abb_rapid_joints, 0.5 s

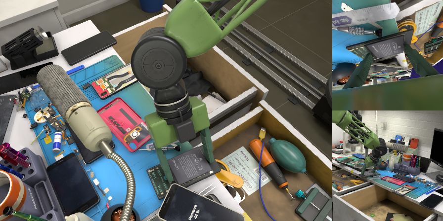R joints 11 75 50 34 62 -111, 1140 -89 115, 7 49 -87, -99 15 0, 85. Torso joints 697. Camera 1267 60 610, -27 -50 -83, -84 54 -5
MoveAbsJ [11.1,74.5,50.0,34.3,61.7,-110.6], vmax, fine, tool0;
g_MoveTo 85.1;
Set_torso [697.0];

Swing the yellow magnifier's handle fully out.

MoveAbsJ [11.2,71.8,53.9,35.2,57.9,-106.6], vmax, fine, tool0;
g_MoveTo 90.9;
